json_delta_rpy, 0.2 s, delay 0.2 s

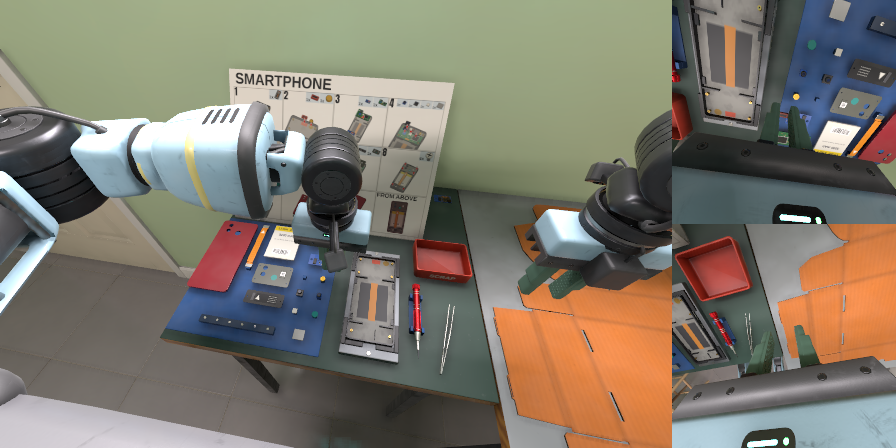R 436 -242 118, 0 0 -100, -1 -100 0, 30. L 476 57 46, 0 1 -100, 2 100 1, 13. Base. Head 9 49. Camera 222 12 443, 65 10 -75, 15 -99 0

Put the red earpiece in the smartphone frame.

{"left": {"position": {"x": 10.0, "y": -25.5, "z": -1.0}, "grip": 0.08}}
